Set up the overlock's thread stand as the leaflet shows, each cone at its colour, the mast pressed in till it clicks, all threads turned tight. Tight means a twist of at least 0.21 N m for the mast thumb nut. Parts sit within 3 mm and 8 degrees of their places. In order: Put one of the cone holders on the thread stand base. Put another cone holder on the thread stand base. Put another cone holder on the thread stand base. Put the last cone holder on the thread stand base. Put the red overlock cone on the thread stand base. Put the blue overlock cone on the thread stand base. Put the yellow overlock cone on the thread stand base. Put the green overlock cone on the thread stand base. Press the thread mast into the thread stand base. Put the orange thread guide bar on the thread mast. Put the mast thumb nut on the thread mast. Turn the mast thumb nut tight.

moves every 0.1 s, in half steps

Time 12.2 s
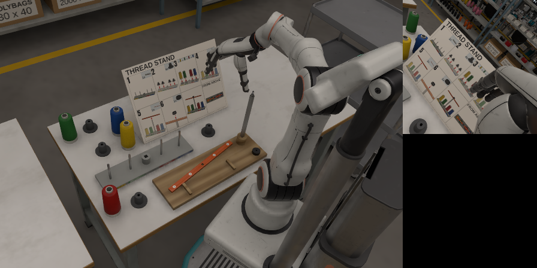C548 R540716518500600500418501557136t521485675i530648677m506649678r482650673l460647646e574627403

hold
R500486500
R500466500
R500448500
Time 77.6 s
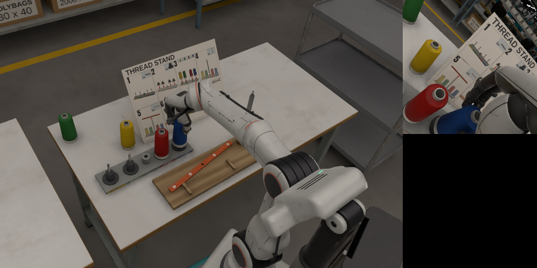C548 R500747485514599508443501582041t522534676i534596678m509595678r485561579l469560572e560657365

R500522498
R500518498
R502510498
hold
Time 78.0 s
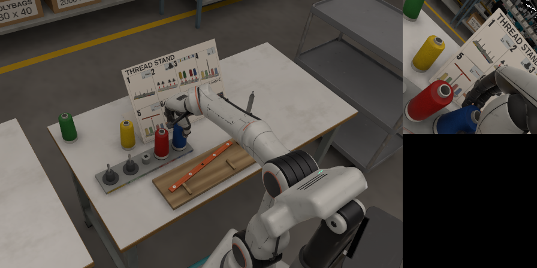C548 R500750485514599509443501582041t522534676i534596678m509595678r485561579l469560572e559657366

hold
R500500500t501509499i499495499m500496499
R500502500t499500500i500499500m500499500
Rt500499500i500501500m500501500
Rt500499500i500502500m500502500
R502500498t500499500i500502500m500502500
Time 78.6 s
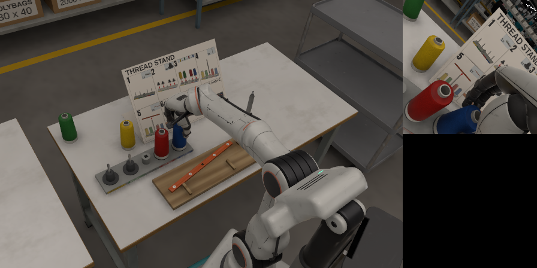C548 R500750485514599508443501582045t522532677i534598678m509598678r485561579l469560572e559657366

R502496498t500498500i500503500m500503500
R502476500t500492500i500510500m500511500r500497504l501497503
R500454500t500487500i500515500m500515500r501496505l500498504
R500434500t500484500i500516500m500517500r500498508l501497507
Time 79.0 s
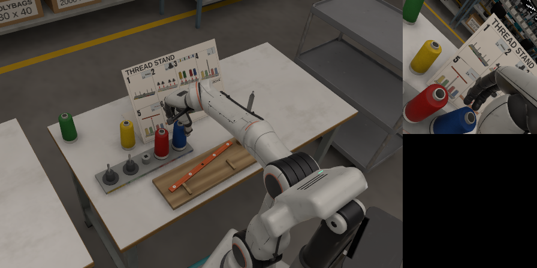C548 R500744485514599509443501582069t521521677i534612678m509612678r486558584l469557576e560657365

R496424501500496500500i500511500m500511500r500499506l501499505
R478434501498482502500m500506500
R456452500496468503500r500500503l500500502
R438478502494458503500r500500503l500500502
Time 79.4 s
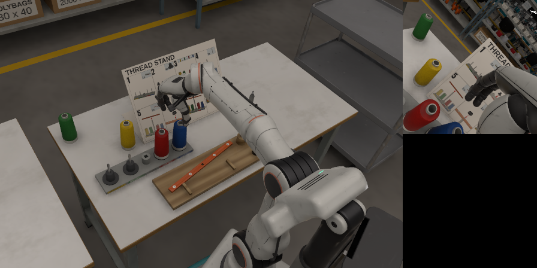C548 R493731485512599510430501571086t521513677i534620678m509620678r486557590l469556581e560657365

R430496501495452505500r500500503l500500502
R426504502495448507500r500500503l501500502
R424502502493448507500l501500502
R424504502493448505500l501499502
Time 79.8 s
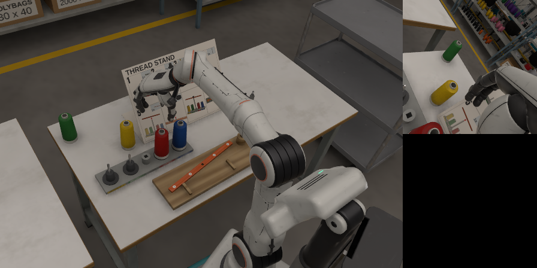C548 R476731485506600508408502539086t521512677i534620678m509620678r486557594l470556584e553658377

R423506500493448505500
R425510500491448505500
R428516502490448503500
R432522503492450503500
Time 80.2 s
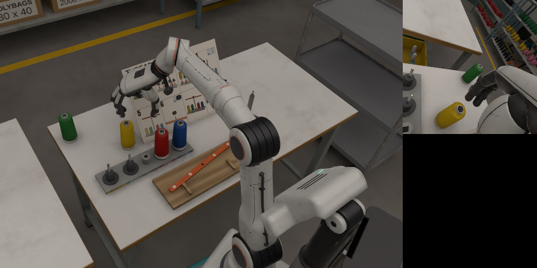C548 R462733485502600504400502504086t521512677i534620678m509620678r486557594l470555585e543663395

R438524502492454503500
R454522500494464503500
R468518500496476503500
R484508498496488503500
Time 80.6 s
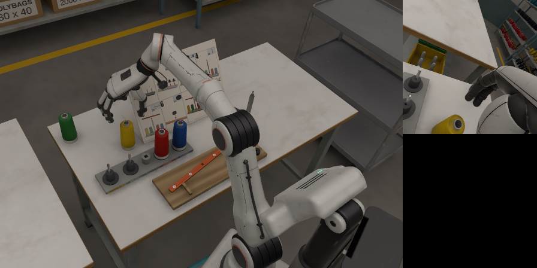C548 R450738485501600501403501475086t521512677i534620678m509620678r486557594l470555585e534671408

hold
hold
hold
R504522501t500503500i500498500m500497500
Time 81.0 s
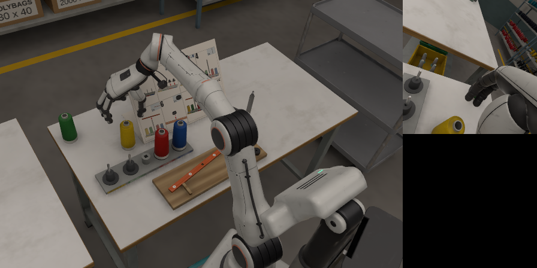C548 R450738485500600500403500475086t521512677i534620678m509620678r486557594l470555585e533672409

R508544503t500506500i500495500m500495500
R508560501m500495500
R504558499t500505500i500495500m500495500
R502550500t500504500i500495500m500495500
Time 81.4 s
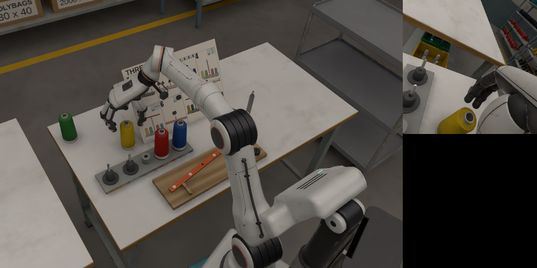C548 R451751486500600500403500475073t522519677i534614678m509613678r486557594l470555585e533672410

R502538500t500504500i500495500m500495500
R504520497t500504500i500495500m500495500
R502504498t500504500i500494500m500495500
Rt500504500i500494500m500495500
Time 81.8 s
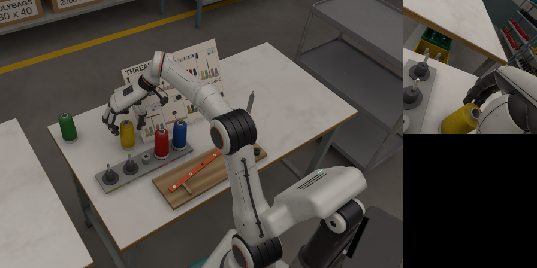C548 R451755486500600500403500475061t522524677i534606678m509607678r486557594l470555585e533673411

Rt500504500i500494500m500495500
Rt499504500i500494500m500495500
Rt499504500i500494500m500495500
Rt500504500i500494500m500495500
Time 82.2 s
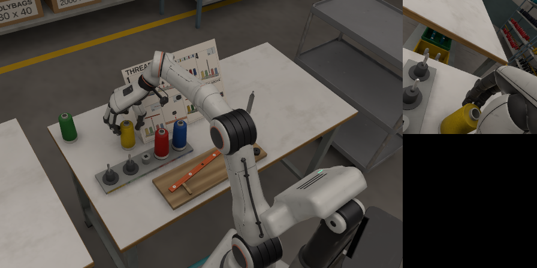C548 R451755486500600500403500475049t521529677i534599678m509600678r486557594l470555585e533673411

Rt500504500i499499500m500495500
Rt500505500m500495500
Rt500505500m500499500
Rt500503499i500497499m500498499
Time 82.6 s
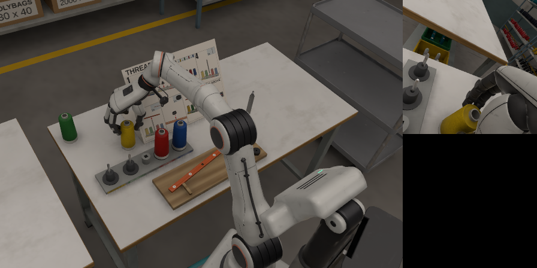C548 R451755486500600500403500475044t521533677i533599678m509598679r486557594l470555585e533673411

Rt500509498i500493498m500494497r500500497l500501497
Rt501516497i499490498m500490497r500500496l501500496
Rt501518496i499490498m499490497r500500496l501501496
Rt501518496r500500496l501501496
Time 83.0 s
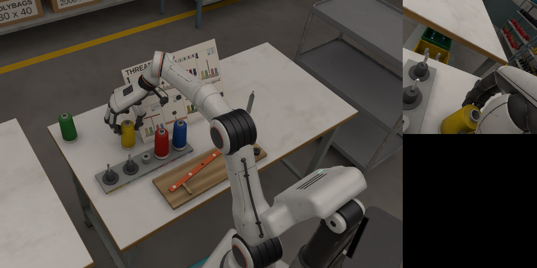C548 R451755486500600500403500475041t521533676i534596678m509596678r486557589l470556580e533673411

Rt501518496r500500496
Rr500501496l500501497
Rr500501496l500501497
R502494500
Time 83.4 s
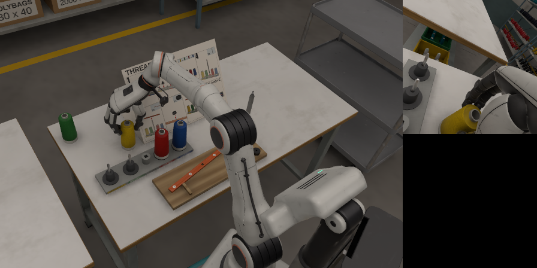C548 R451755486500600500403500475041t521533676i534596678m508596678r486558584l470558576e533673411

R502476498500502500500r500501496l500501497
R501454494500504500500
R497436480502516500500
R493428467502530500500r499502498l500501498
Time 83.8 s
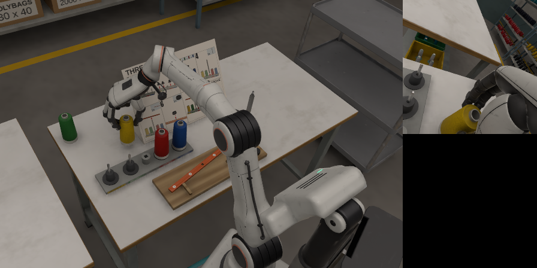C548 R451745483500600500401500484041t521533676i534596678m508596678r486559581l469559573e535670407

R490432453500542500500
R489442447500550500500
R490448443500552502500
R490450443500552502500
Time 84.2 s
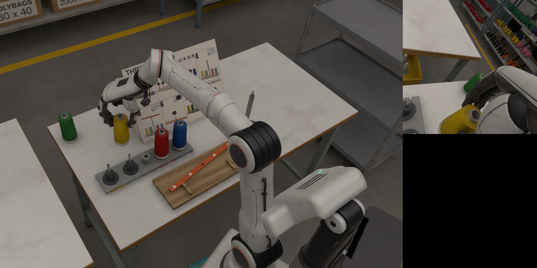C548 R448733472500600500402500522041t521533676i534596678m508596678r486560580l469560572e542661389

R488456443502548500500
R488464443502546500500
R488470443500546500500
R488474441500546500500
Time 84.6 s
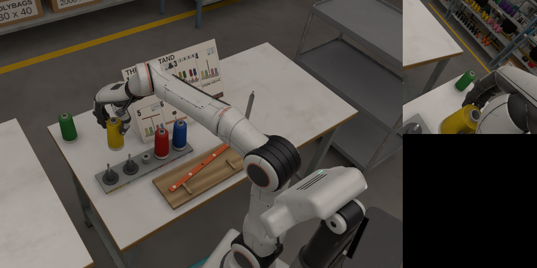C548 R445727461500600500415500552041t521533676i534596678m508596678r486560580l469560572e550658375

R488480441500544500500
R488486439500542498500
R489492445500538498500
R490494459500530500500
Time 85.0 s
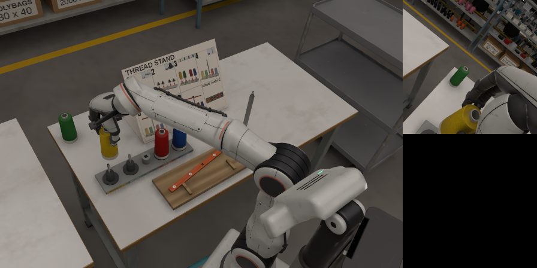C548 R442723448499600501439499579041t521533676i534596678m508596678r486560580l469560572e555657370

R495498474500518498500
R499500490500508498500
hold
R502498500498498500500
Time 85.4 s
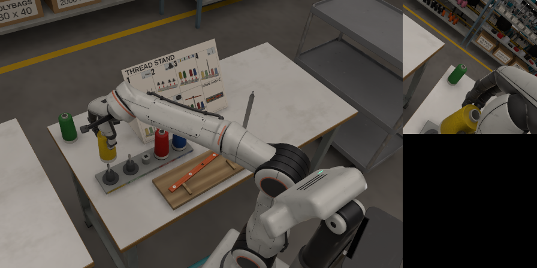C548 R442723446500600501444499583041t521533676i534596678m508596678r486560580l469560572e555657369

hold
hold
R499518492497500496500
R496538486496500497500
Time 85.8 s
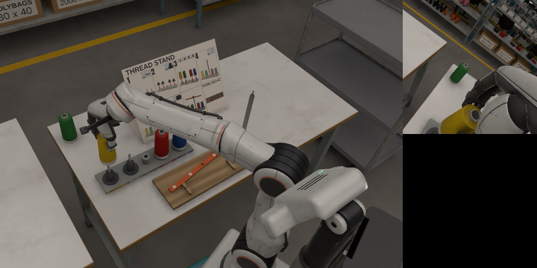C548 R441726444501600499443501582041t521533676i534596678m508596678r486560580l469560572e555657370

R498554488496500499500
R501556494
R502554498
R502548500500500500500
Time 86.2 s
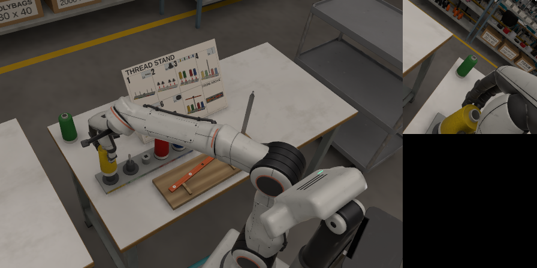C548 R441737443502600498443503582041t521533676i534596678m508596678r486560580l469560572e553658371

R504542499
R504536499
R504532499
R502528500
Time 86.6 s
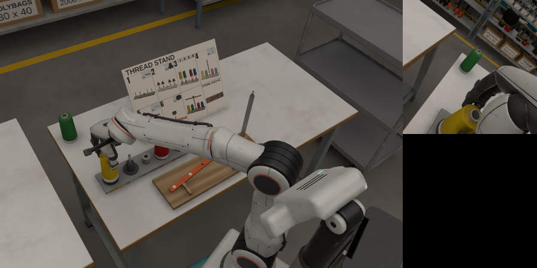C548 R441747443502600498443503582041t521533676i534596678m508596678r486560580l469560572e552658371

R502524500
R502518500
hold
R504502499
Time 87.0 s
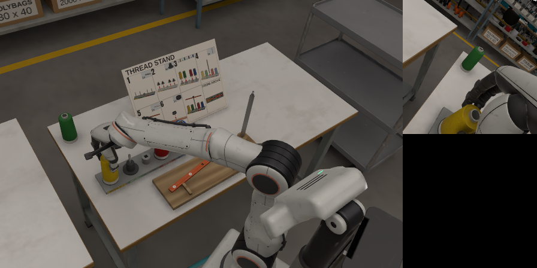C548 R441750443502600498443502582041t521533676i534596678m508596678r486560580l469560572e551658372

hold
R502502500
R502504500t501514497i499493499m500493498r500501500
Rt500505499i500498499m500498499
Rt500499500i500501500m500501500r500499500
R502506500t500499500i500501500m500501500r500499500
Rt500499500i500502500m500502500
R502502500t500498500i500503500m500503500
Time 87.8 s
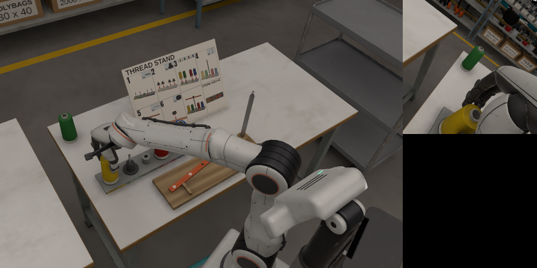C548 R441751443502600498443502582045t521531676i534597678m508597678r486560580l469560572e551658372

R502494500t500495500i500507500m500508500r500500502l500499502
R502474500t500489500i500512500m500512500r500499503l501496504
R502452500t500486500i500515500m500515500r500498508l500499505
R500434500t500486500i500514500m500514500r500499506l502497506
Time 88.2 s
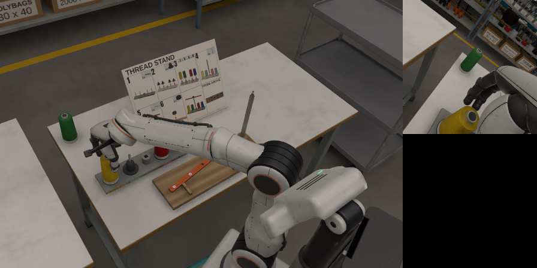C548 R441746443502600498443502582069t521520676i534611678m509611678r486558584l469557576e552658371

R497426504t500492500i500509500r500499504l501499508
R479434523r500500503
R459452544r500500503l500500503
R443478560500500500500r500500503l501500502
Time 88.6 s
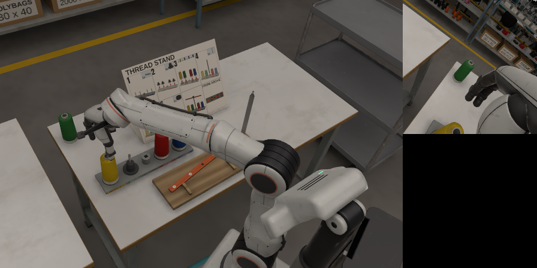C548 R438733446501600498443502582086t521512676i534620678m509619678r486557589l469556583e548658373

R434496567r500500503
R429504572502500502500r500500503
R429502574
R431500574
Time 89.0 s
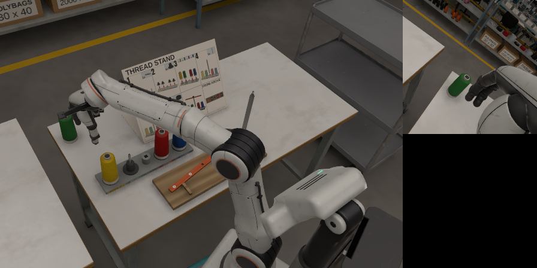C548 R421732463502600498443503582086t521512676i534620678m509620678r486557593l470555585e531664385

R431502572
R431506572504500503500
R431512572
R434516567
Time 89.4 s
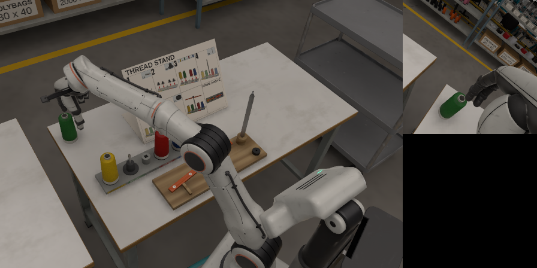C548 R406734479502600498443503582086t521512676i534620678m509620678r486557594l470555585e513676398

R442518560503500506500
R454516549
R468512535
R484506518
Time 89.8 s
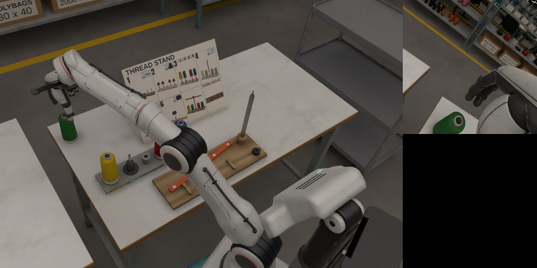C548 R395738490501600499443502582086t521512676i534620678m509620678r486557594l470555585e502690407

R497500506
hold
hold
R500522498t500503500i500497500m500497500
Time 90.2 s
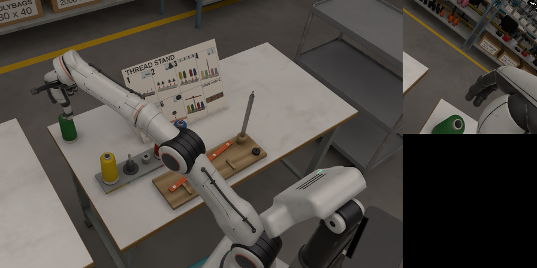C548 R395738491500600499443501582086t521512676i534620678m509620678r486557594l470555585e501691407

R500544498t500506500i500494500m500495500
R502560498
R504560499t500505500i500495500m500495500
R502552500t500504500i500495500m500495500
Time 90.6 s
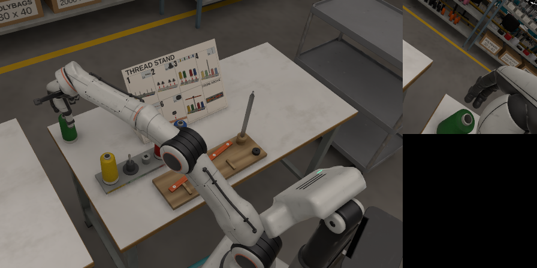C548 R395750491500600500443501582074t521518677i534613678m509614678r486557594l470555585e502689407

R502538500t500504500i500495500m500495500
R502520498t500504500i500495500m500495500
Rt500504500i500495500m500495500
Rt500504500i500495500m500495500
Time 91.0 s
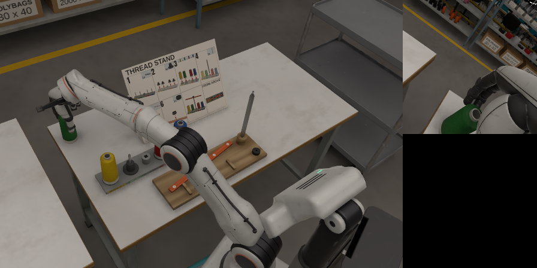C548 R394756490500600500443500582062t521523677i534607678m508607678r486557594l470555585e502689406

Rt500504500i500495500m500495500
Rt500504500i500495500m501496500
Rt500504500i500495500m501496500
Rt500504500i500495500m500496500
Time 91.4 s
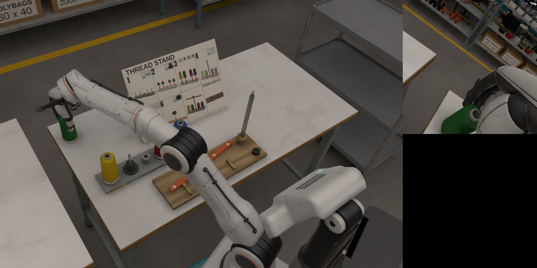C548 R394755491500600500443500582051t521528677i534600678m509601678r486557594l470555585e502689406

Rt500504500i500496500m500495500
Rt500504500i500495500m500495500
Rt500504500i500501500m500495500
Ri500499500m500499500
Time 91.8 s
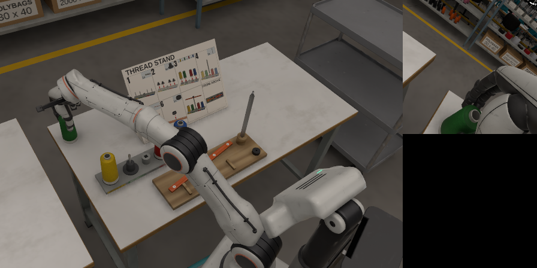C548 R394755491500600500443500582044t521532677i534597678m509597678r486557594l470555585e502689406

Rt501510498i499495499m500497498r500500497l500500497
Rt501517496i499491498m499493497r500500496l501500496
Rt501518496i499491498m499491497r500500496
Rt501518496i499490498m500490497r500500496l501501496
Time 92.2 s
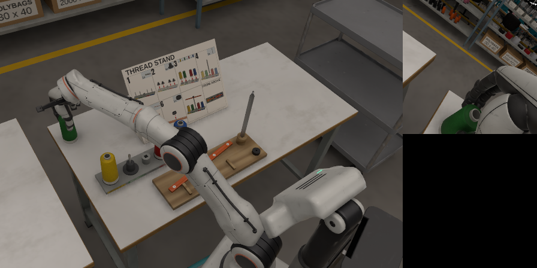C548 R394755491500600500443500582041t522534676i534596678m509597678r486557589l471556581e502689406

Rr500500496
Rr500501496l500501497
Rm499490497r499501496l500501497
R504496499
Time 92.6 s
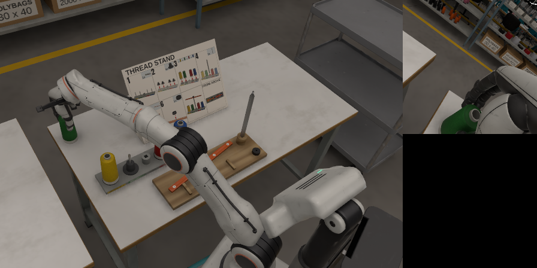C548 R394755491500600500443500582041t521534676i534596678m509596678r486558584l470557576e502689406

R504496501r499501496l500501497
hold
Rr500501497l500501497
hold
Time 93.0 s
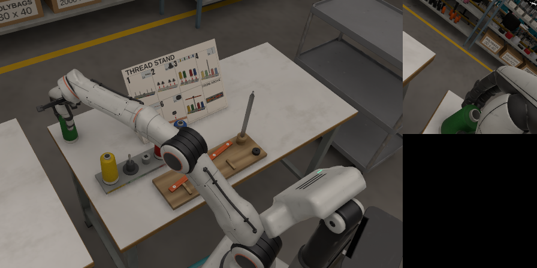C548 R395755491500600500443500582041t521534676i534595678m509596678r486559580l469559573e503689407

Rr500502499l500501499
R502484498
R504464497
R515446492
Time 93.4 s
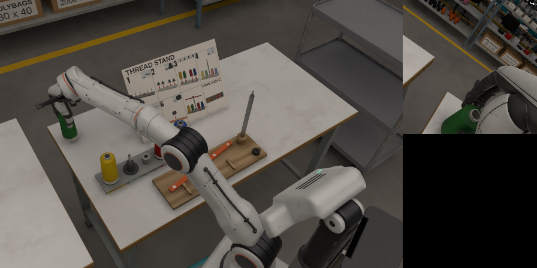C548 R395751490500600500443500582041t521534676i534595678m509596678r486560580l469559573e503688406

R532434486
R551434475
R568442465
R579450459
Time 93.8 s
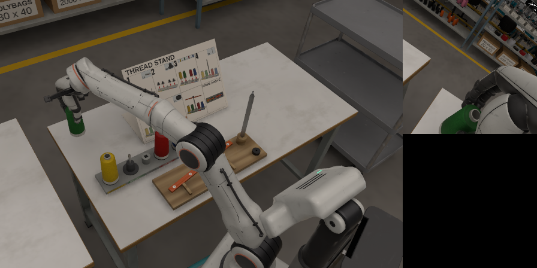C548 R407738484499600500443499582041t521534676i534595678m509596678r486560580l469559573e513677400

R581454459
R581456459500500498500
R583458457
R585462456
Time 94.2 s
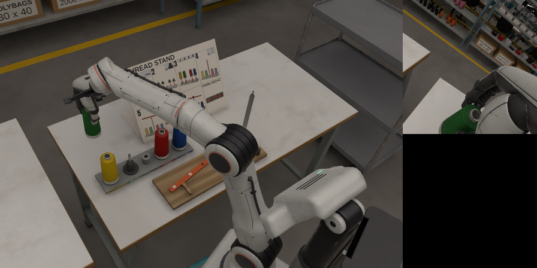C548 R425728475499600501443498582041t521534676i534595678m509596678r486560580l469559573e530665389

R587468456
R587474456
R587480456
R587486456
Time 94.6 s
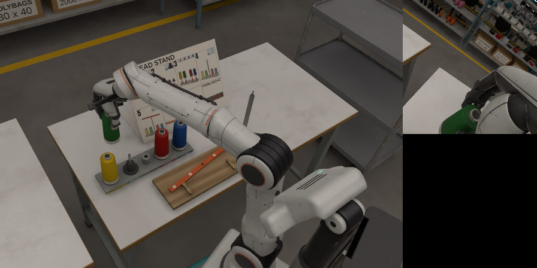C548 R441724466499600501443498582041t521534676i534595678m509596678r486560580l469559573e547659377

R581492459
R570496464
R553498473
R532500484
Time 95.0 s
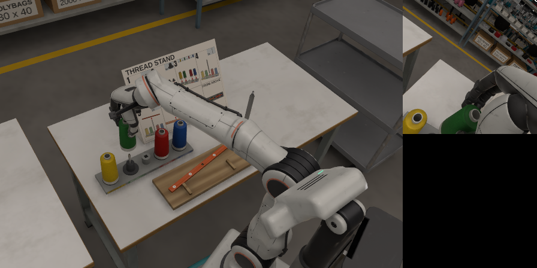C548 R456723458499600501443498582041t521534676i534595678m509596678r486560580l469559573e560657367

R513500494
hold
hold
hold
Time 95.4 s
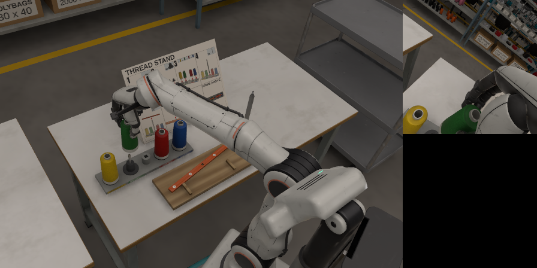C548 R458723457500600500443500582041t521534676i534595678m509596678r486560580l469559573e560657366

hold
hold
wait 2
R499518490
R498538482498502502500
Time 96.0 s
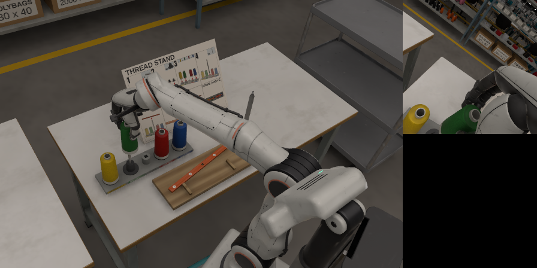C548 R457726456500600500443500582041t521534676i534595678m509596678r486560580l469559573e560657366

R498552486
R501556494498500500500
R502556498
R502550498
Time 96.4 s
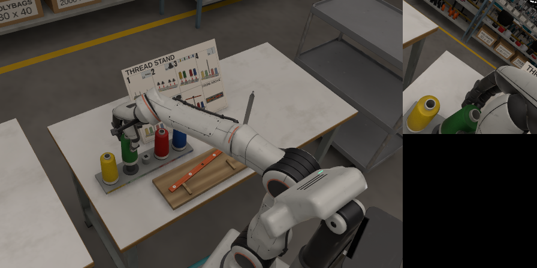C548 R457739455500600499443501582041t521534676i534595678m509596678r486560580l469559573e560657366

R502542498
R502538500
R504534499
R504528499
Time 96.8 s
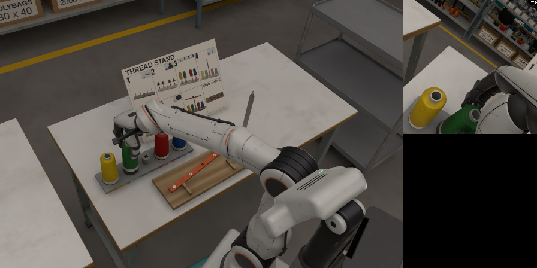C548 R457747455500600499443501582041t521534676i534595678m509596678r486560580l469559573e559657367

R502522500
R502518500
R502510500
R502502500
hold
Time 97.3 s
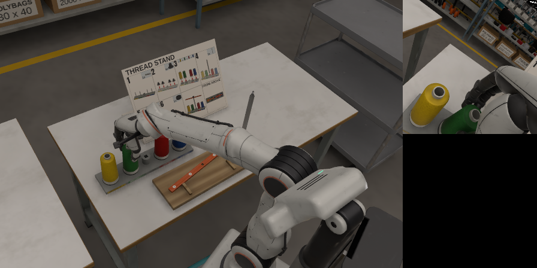C548 R457750455500600499443501582041t521534676i534595678m509596678r486560580l469559573e558657368

hold
R502504500t500509499i499495499m500495499
Rt500499500i500499500m500499500
Ri500501500m500501500
Rt500499500i500502500m500502500
Rt500499500i500503500m500503500
R502498500t500498500i500503500m500503500
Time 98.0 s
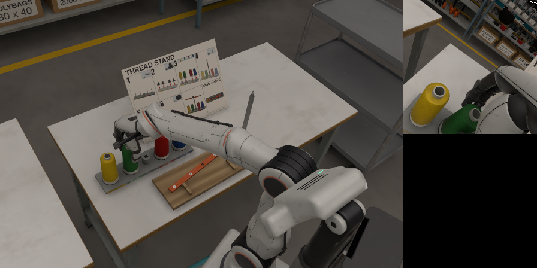C548 R457751455500600499443501582046t521531677i534598678m509599678r486560580l469559573e558657368

R500482500t500492500i500510500m500509500r500499502l501498503
R500464500t500491500i500511500m500510500r500497509l500498504
R500452500t500494500m500508500l501497508
R502448500t500498500r500499504l500499505
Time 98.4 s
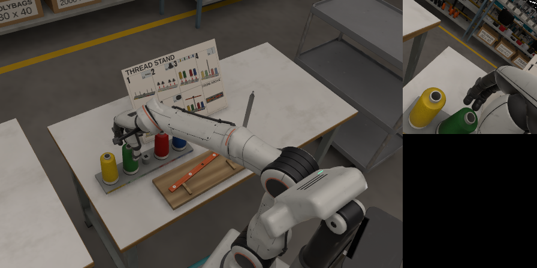C548 R457744455500600499443501582065t521523677i534609678m509609678r486557588l469557578e559657367

R502454500i499501500r500500503l500500504
R500466500r500500503l501500502
R500482500l501500502
Rr500500503l501500502
